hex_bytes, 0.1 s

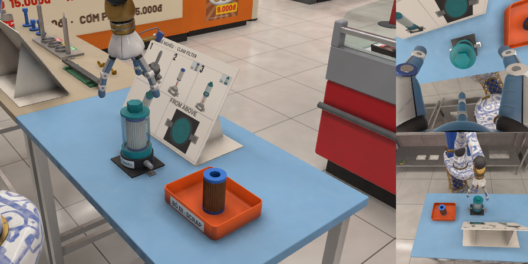R -162 453 1091, 8 99 11, -9 12 -99, 142, tips 0 -80 147, 70 40 147, -70 41 147. Base. Camera 1498, 1 48 88, 100 -2 0

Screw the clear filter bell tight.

7F78017A28BB85C8010008007EB7F1800800800800800800800800800
